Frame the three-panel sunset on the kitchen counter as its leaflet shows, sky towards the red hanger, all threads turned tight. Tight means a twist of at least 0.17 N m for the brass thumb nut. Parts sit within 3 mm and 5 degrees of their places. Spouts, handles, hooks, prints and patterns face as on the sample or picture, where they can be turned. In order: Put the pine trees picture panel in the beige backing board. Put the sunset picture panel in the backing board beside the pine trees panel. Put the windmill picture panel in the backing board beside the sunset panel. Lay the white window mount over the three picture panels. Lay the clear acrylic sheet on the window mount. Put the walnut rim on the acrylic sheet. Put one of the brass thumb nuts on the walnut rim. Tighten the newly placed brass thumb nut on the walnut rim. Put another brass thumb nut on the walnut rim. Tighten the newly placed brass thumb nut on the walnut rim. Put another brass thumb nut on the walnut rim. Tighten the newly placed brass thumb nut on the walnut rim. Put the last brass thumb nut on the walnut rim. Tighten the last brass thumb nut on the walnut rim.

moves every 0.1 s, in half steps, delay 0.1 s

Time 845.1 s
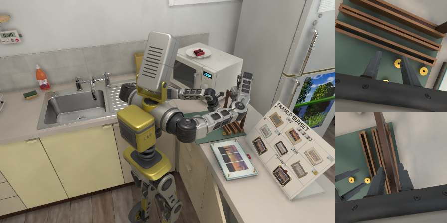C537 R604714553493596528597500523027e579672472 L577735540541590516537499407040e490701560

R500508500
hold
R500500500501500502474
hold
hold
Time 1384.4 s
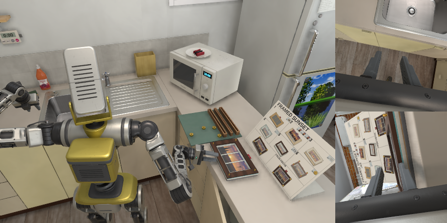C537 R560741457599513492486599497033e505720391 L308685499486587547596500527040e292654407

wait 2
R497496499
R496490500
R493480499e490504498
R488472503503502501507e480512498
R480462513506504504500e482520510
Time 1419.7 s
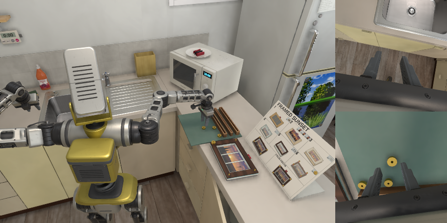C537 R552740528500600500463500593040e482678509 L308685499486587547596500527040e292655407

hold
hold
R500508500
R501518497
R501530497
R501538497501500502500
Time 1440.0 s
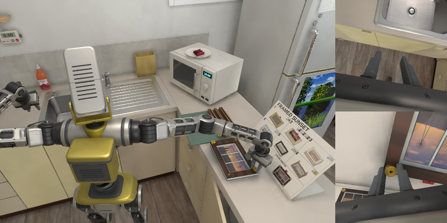C537 R607745438500600500449500586024e539684462 L308685499486587547596500528040e292654407

R500500500500616500500
R500500500500618500500
R500500500500618500500
R500500500500618500500
R501500502500618500500
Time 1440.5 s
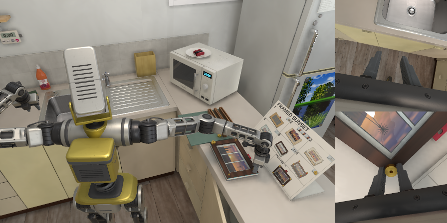C537 R607745438500600500553500585024e539684462 L308685499486587547596500528040e292654407

R501500502500618500500e501492502
R501500502500618500500
R500500500500618500500
R500500500500618500500
R501500502500616500500
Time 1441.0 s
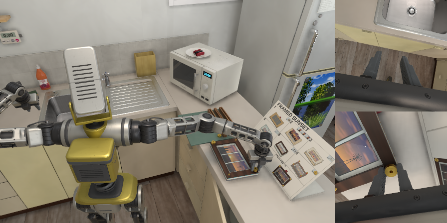C537 R607745438500600500600500491024e539683462 L308685499486587547596500527040e292654407

R501500502500616500500
R501500502500618500500
R500500500500618500500e504494498
R500500500500618500500
R500500500500614500500
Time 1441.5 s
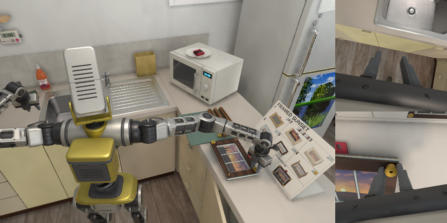C537 R607745438500600500537500407024e539682462 L308685499486587547596500527040e292654407

R500500500500596500500
R500500500500572500500
R500500500500540500500
R500500500500510500510
R500500500500478500500
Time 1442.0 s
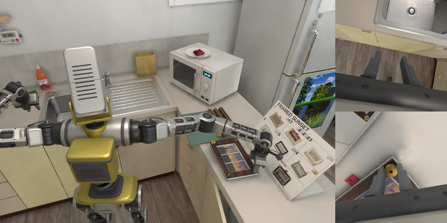C537 R607745438500600500473500404025e539682462 L308685499486587547596500527040e292654407

R500500500500452500500
R500500500500426500500e504496498
R500500500500408500500
R500500500500400500500
R500500500500398500500
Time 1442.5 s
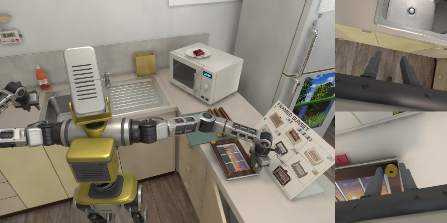C537 R607745438500600500533500406034e539682462 L308685499486587547596500528040e292654407

R500500500500398500500
R500500500500400500494
R500500500500416500500e502496499
R500500500500438500500
R500500500500466500494
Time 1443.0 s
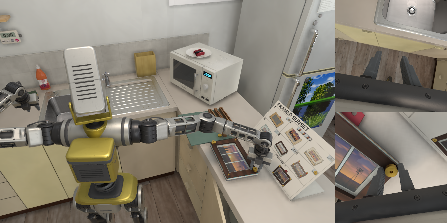C537 R607745438500600500593500463028e539682462 L308685499486587547596500527040e292654407

hold
R500500500500498500494
hold
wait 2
R500502500500528500500
R500502500500558500500
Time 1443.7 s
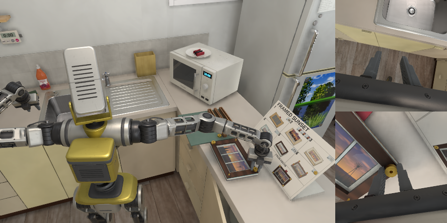C537 R607745438500600500596500473024e539682462 L308685499486587547596500527040e292654407

R500504500500586500500
R500506500500604500500
R500506500500594500500
R500508500500572500500
R500508500501542502500
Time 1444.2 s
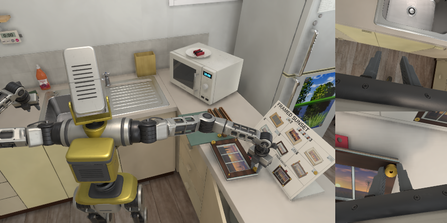C537 R607745438500600500553500415024e539682462 L308685499486587547596500528040e292654407

hold
hold
hold
R501506502500532500500
R501506502500564500500
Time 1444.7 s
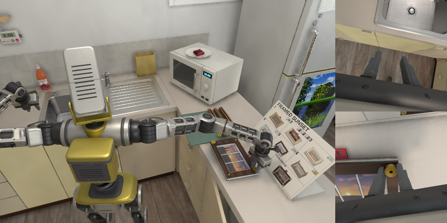C537 R607745438500600500536500407024e539682461 L308685499486587547596500528040e292654407

R500506500500578500500
R500504500500574500500e499492503
R500502500500548500500
R500498500500514500510
R500498500500472500500
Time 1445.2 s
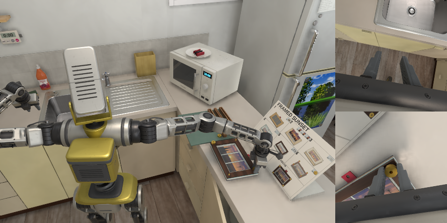C537 R607745438500600500481500402024e539681462 L308685499486587547596500527040e292654407

R501498502500436500500
R501500502500406500500
R500500500500392500494
R500500500500398500500
R500500500500418500494
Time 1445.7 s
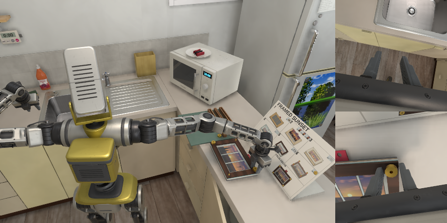C537 R607745438500600500543500410028e539682462 L308685499486587547596500527040e292654407

R500500500500452500500
R500500500500482500494
hold
hold
R500502500500506500500
